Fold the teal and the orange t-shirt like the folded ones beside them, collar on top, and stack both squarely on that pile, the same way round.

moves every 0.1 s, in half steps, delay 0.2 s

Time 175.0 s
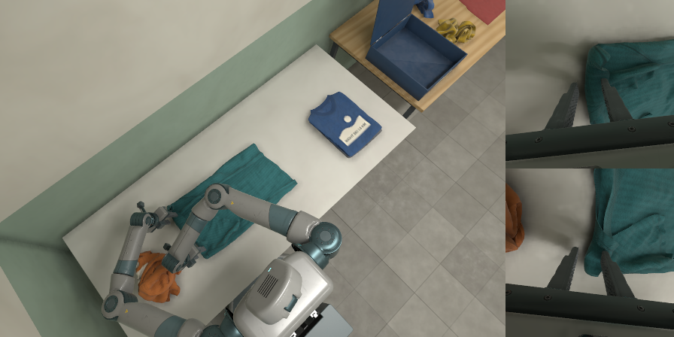C570 R430898286526594523570466563043e464801329 L392898328526594523570466563043e373817230

R484456484492500511500 L483456482492500511500
R494444497486500517500 L496444493486500517500
R500436504482500521500 L506434499482500521500
R506424511479500523500e540452585 L514424504479500523500
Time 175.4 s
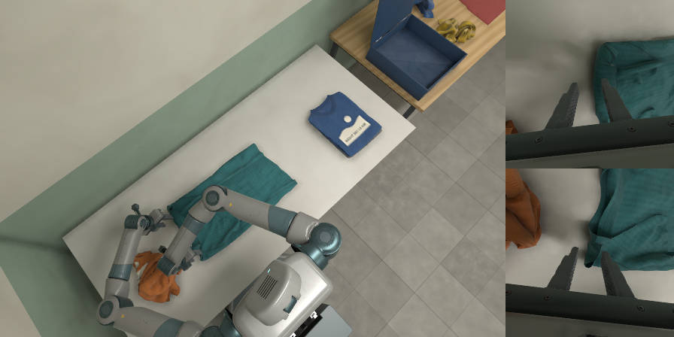C570 R426894282524595521571468563043e462799327 L388894324524595522570468563043e371814226

R510416515480500525500e548446590 L519416505478500526500
R515410519479500523500 L524410507480500525500
R519410522480500522500 L529410511480500522500e509434570
R517424523485500518500 L527424512485500518500
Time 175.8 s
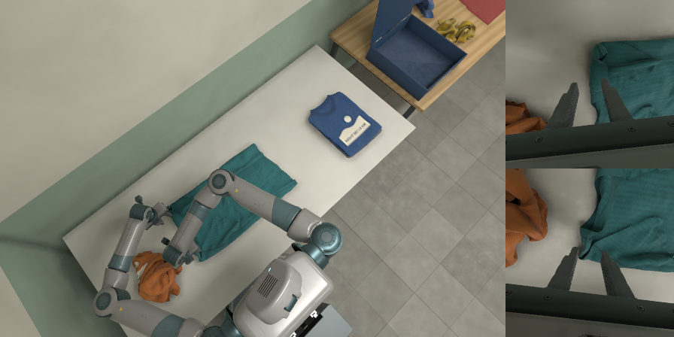C570 R426883283512599511574484566043e468791340 L389883324512599511573484566043e370806233

R517442518489500513500 L522442511489500513500
R510466510 L516466505492500507500
hold
hold
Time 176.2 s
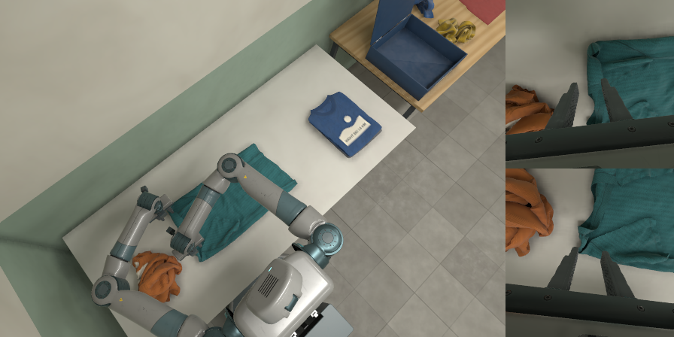C570 R428870287501600502574498567043e476784352 L393870326501600502574498567043e371796243

hold
R503498501
hold
hold
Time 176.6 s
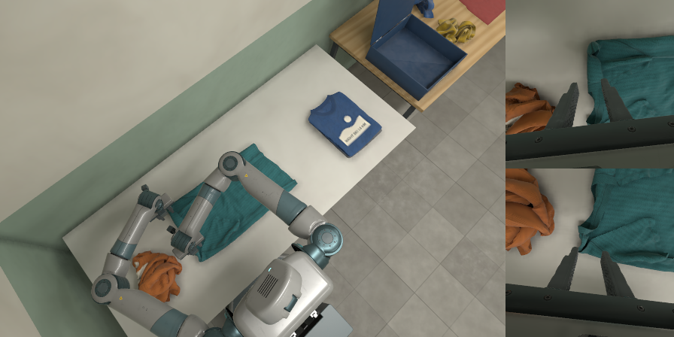C570 R429869287500600500574500567043e478784354 L393869326500600500574500567043e371795244

L503498501
R503498501 L504498503
hold
R504498503
hold
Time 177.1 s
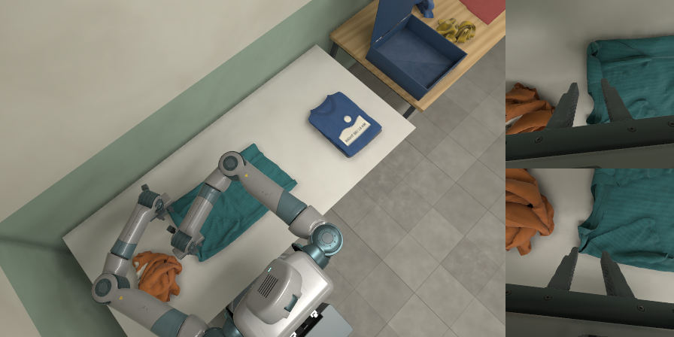C570 R429868288500600500574500567043e478784354 L393868327500600500574500567043e372795244

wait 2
R505498502500498500500 L504498498
R509498504 L504500498
R516496509500494500500 L505502497
R522494515500492500500 L508504498
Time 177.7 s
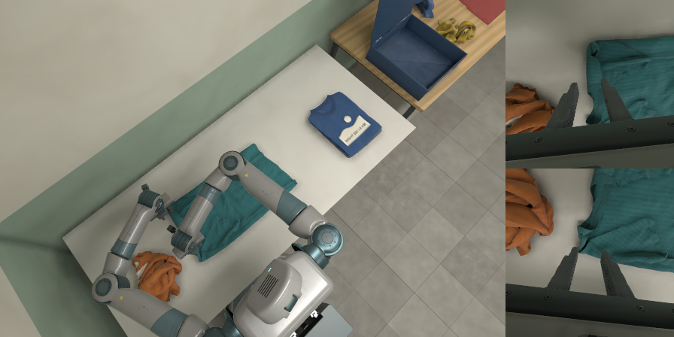C570 R429868288500600500574500567043e478784354 L394868327500600500574500567043e372795245

R531490524500488500500 L510506497
R540488531500486500500 L511508496
R550486536500482500500 L513510495
R558486543500478500500 L514512492500500500497
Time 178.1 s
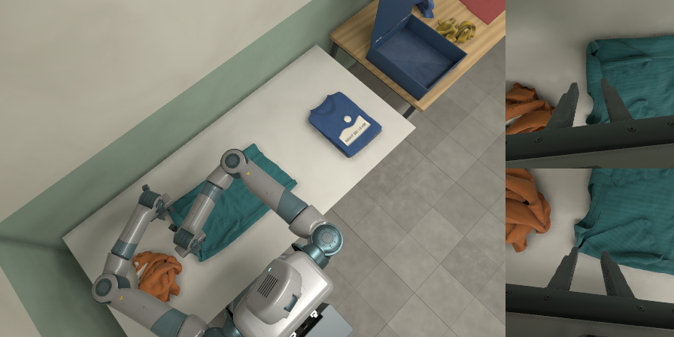C570 R431868290500600500572500570043e480783357 L394869327500600500574500567043e372796245

R567486550499474498500e561482553 L516516491
R575486557499472498500e570480557 L516518491
R582486562499470498500e578478558 L518520492
R586488564500470500500 L518522492
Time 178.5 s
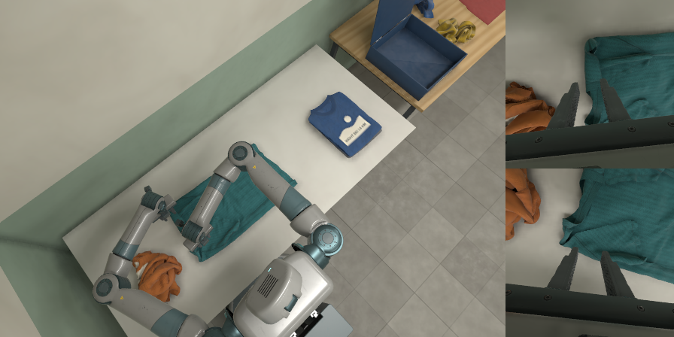C570 R440866297500600500563500578043e488781364 L396872326500600500574500567040e372797244

R588488568500468500500 L517522493
R590488567500468500500 L516522491500500500496
R590490567499468498500 L514524492
R590492567501468497500 L514524492
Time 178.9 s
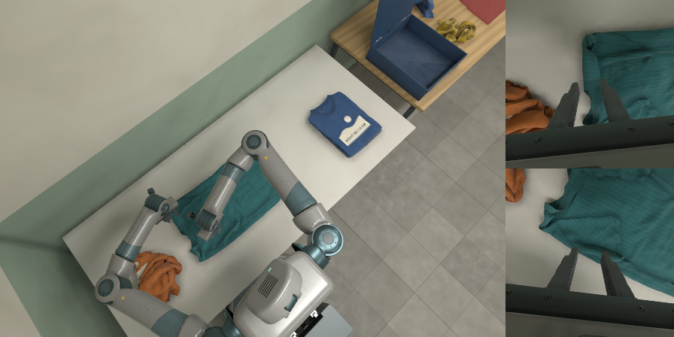C570 R451864306499600500551500586043e502777374 L398875325500600500574500567040e372799244

R591494569501468497500e612482546 L512524493
R591494569502468499497e616480541 L511524494
R592494571500468500500 L509524495
R593496570500468500500 L507524496499500503496
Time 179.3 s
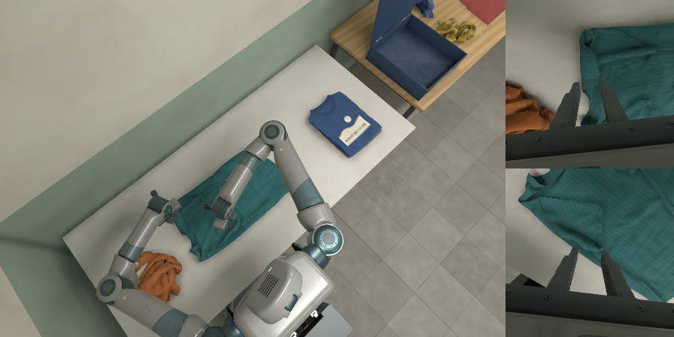C570 R465863318500600500534500594043e519775383 L400879324500600500574500567036e373802243

R593498570500468500500 L504524495
R595498569501466497500 L503524496
R594500571502462499500 L503524496500500500500
R594500571502458499500e638490501 L501526497
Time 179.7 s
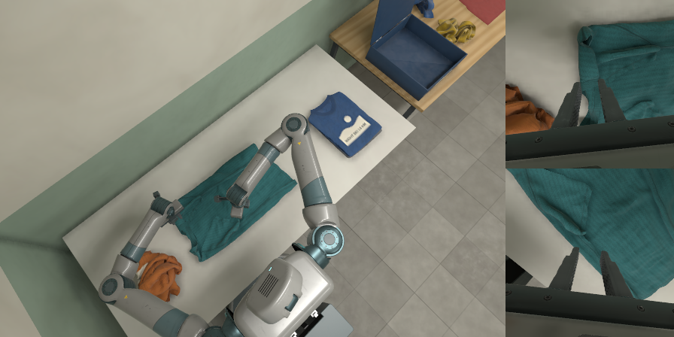C570 R482862331500600499514501599040e540773388 L401884323500600500574500567032e373804244

R594502571502454499500e641490495 L501526497
R596504570502452499500e641496486 L502526499
R599508571502452499500e646500479 L502526499
R599510571500452500497 L501526497
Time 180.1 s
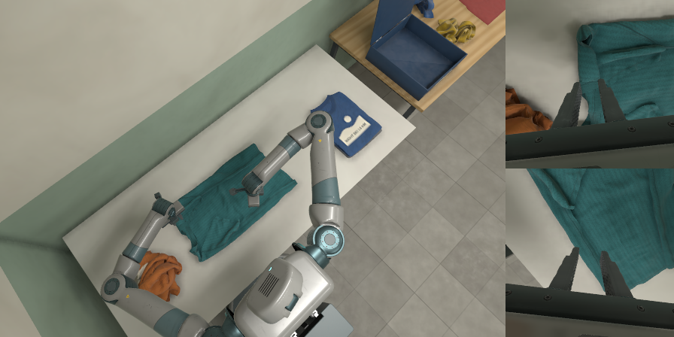C570 R497863343500600500491500600040e564771390 L401888323500600500574500567032e374807244

R597512572499452498500 L501526497
R594514571502452499500 L501526497
R589514565502456499500 L501526497
R581512560502460499500 L499524498
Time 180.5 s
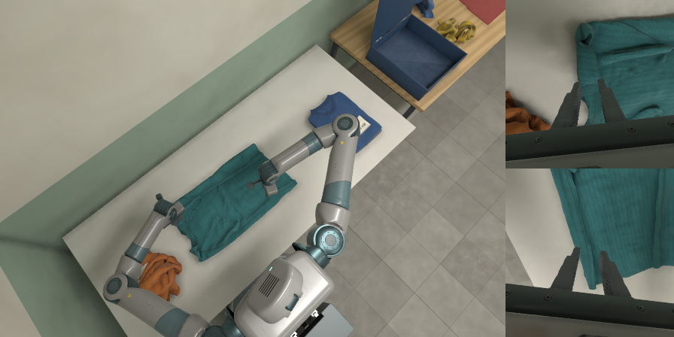C570 R512864355500600499465500594037e588772385 L402893323499600500574501567032e375809244

R572512552502466499500 L499520498
R561510544502470499500 L499516498
R549508535502476499500 L499512498
R541506528502480499500 L501510497e503500505
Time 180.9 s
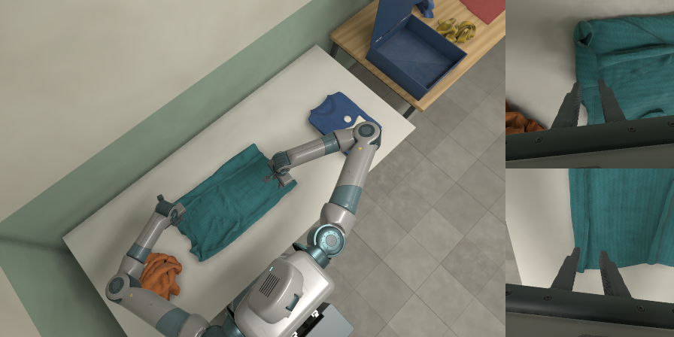C570 R526867366500600500445500583037e606775378 L402897323500600500574500567032e376812244

R529504519500486500500 L501508497
R520502512500490500500
R510500506
hold
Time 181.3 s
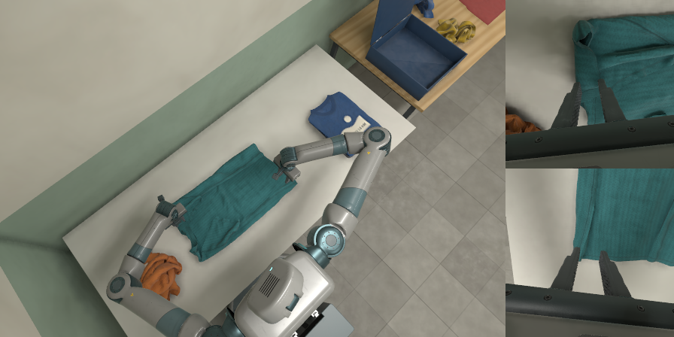C570 R533868372500600500435500576037e614776374 L402899323500600500574500567032e376812244

hold
hold
hold
hold
R500498496 L498498496
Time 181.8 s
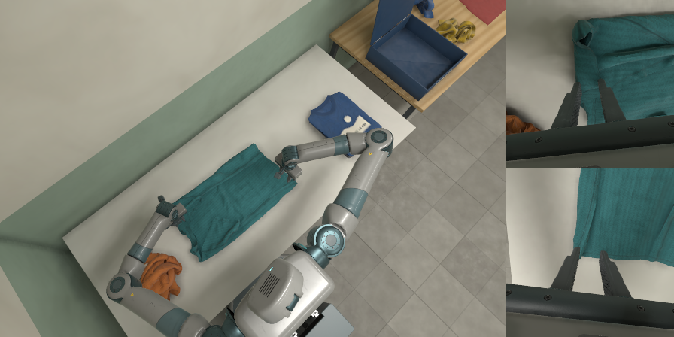C570 R534869373500600500433500574037e616776373 L402899323500600500574500567032e376812244

R496498493 L497498495
hold
hold
R500496496
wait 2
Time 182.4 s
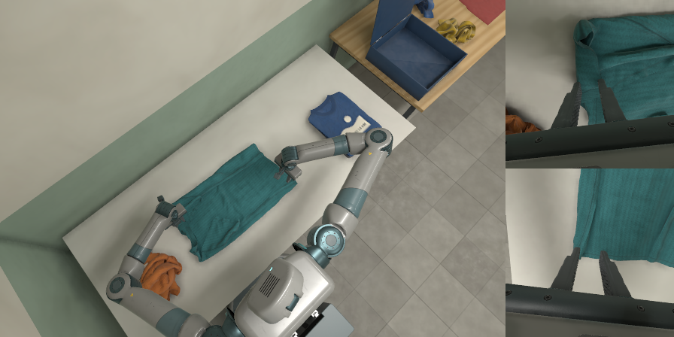C570 R534869372500600500433500574037e615776373 L401899323500600500574500567032e376812244

hold
L498502496
L498508496
L498510496
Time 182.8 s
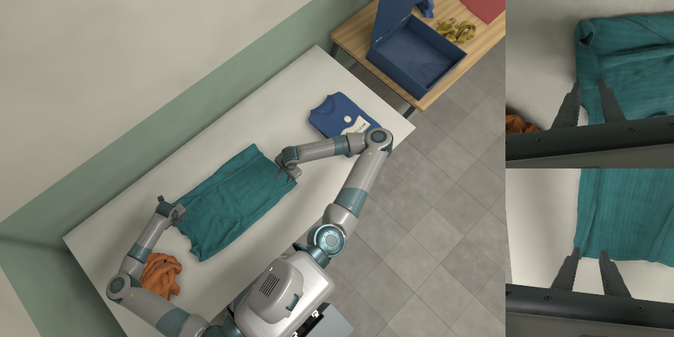C570 R534868372500600500433500574037e615776373 L401899323500600500574500567032e376812244

L498508496
hold
L501504497
hold
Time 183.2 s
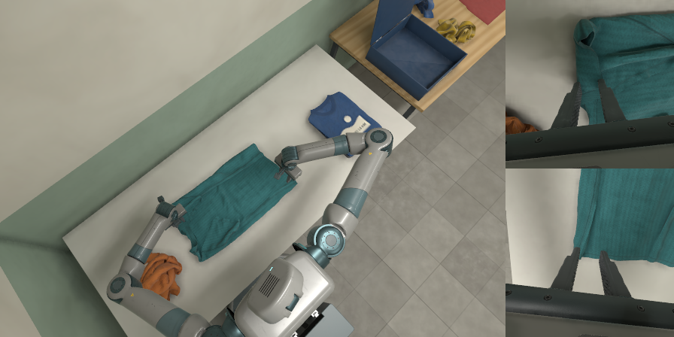C570 R534868372500600500433500574037e615776373 L401901323500600500574500567032e376813244

L501502497
hold
L499502498
hold
hold
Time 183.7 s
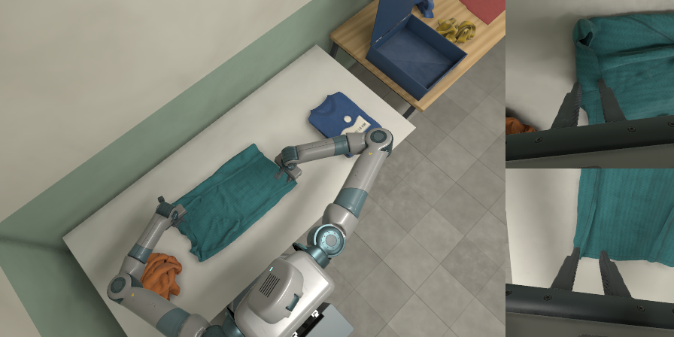C570 R534868372500600500433500574037e615776373 L401901322500600500574500567032e376813244

hold
L501498497500500500496
L500498496
L497500495500500500492
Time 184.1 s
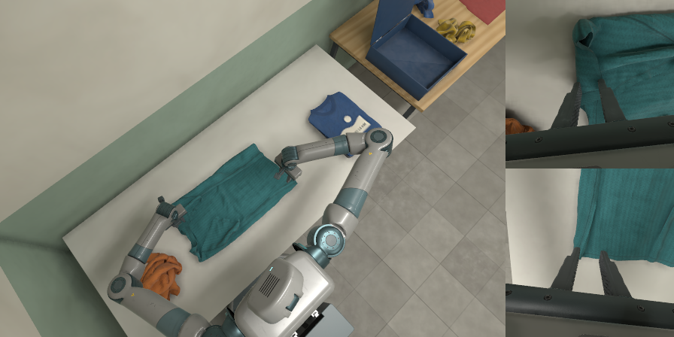C570 R534868372500600500433500574037e615776373 L401902323500600500574500567032e377813244

L496500493
L493502492
L493500492500500500497
L494500494500500500490
